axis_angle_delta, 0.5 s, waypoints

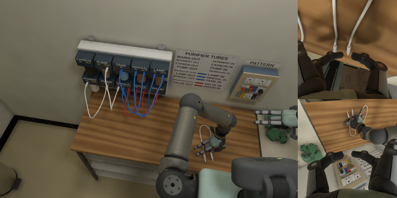R 450 -200 400, 15 38 -92, 1 92 38, 18, tips 0 -18 129, 23 100 132, 0 17 130, -23 102 129. L 426 -15 41, -27 3 -96, 27 -96 -10, 18, tips 0 19 129, 23 -103 129, 0 -17 131, -23 -103 129. Base. Camera -132 293 1329, 56 8 -83, 17 -98 2

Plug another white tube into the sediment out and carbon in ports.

right position: 0.0 0.0 0.1; gripper: 1.8; thumb: 0.0 0.0 0.0; index: 0.0 0.3 -0.3; middle: 0.0 0.0 0.0; ring: 0.0 0.0 0.0
left position: -0.3 0.0 -4.0; rotation: 0.39 -0.59 -0.71 0.6; gripper: 1.8; thumb: 0.0 0.0 0.0; index: 0.0 0.0 0.0; middle: 0.0 0.0 0.0; ring: 0.0 0.0 0.0
base: 0.0 0.0 0.0
